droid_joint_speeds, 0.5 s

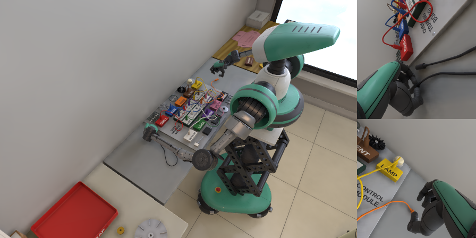R joints 18 82 -38 123 38 -51 54, 430 -323 905, 0 -4 -100, 100 -1 1, 17, tips 17 24 106, 17 67 108, 6 44 74, -10 40 66, -21 39 60. L joints 19 49 -20 79 85 -54 -94, 526 348 824, 42 11 -90, -24 97 1, 1, tips 18 -35 106, 19 -59 107, 6 -45 63, -10 -43 56, -22 -42 51. Torso joints 323. Base. Camera -98 951 1942, 37 -55 -75, -83 -56 0

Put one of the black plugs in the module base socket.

[0.04, -0.18, -0.03, -0.03, -0.25, -0.42, 0.11, 0.87, 0.000, 0.001, 0.001, -0.001, 0.000, 0.000, -0.001, 0.000, 0.002, 0.000, 0.000, 0.000, -0.001, 0.000, 0.003, 0.11, 0.13, 0.03, 0.18, -0.02, -0.21, 0.47, 1.00, 0.000, 0.000, 0.000, 0.000, 0.000, 0.000, 0.000, 0.000, 0.000, 0.000, 0.000, 0.000, 0.000, 0.000, 0.000, 0.000, 0.000, 0.000, 0.000]
